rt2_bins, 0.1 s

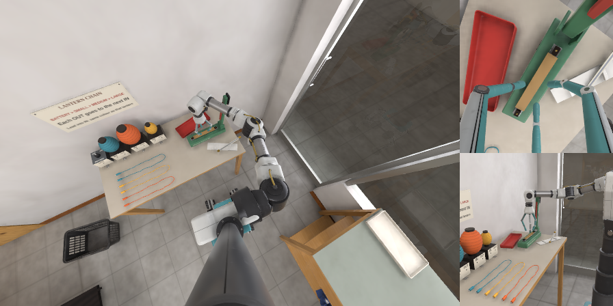R 642 -59 109, 0 0 -100, -99 -11 0, 54, tips 0 -33 199, 29 17 199, -29 17 199. Base. Camera 31 -27 1131, 33 -13 -93, -38 -93 0

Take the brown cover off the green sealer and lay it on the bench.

0 128 128 124 128 128 128 176 128 128 128 128 128 128 128 128 128 128 128 128
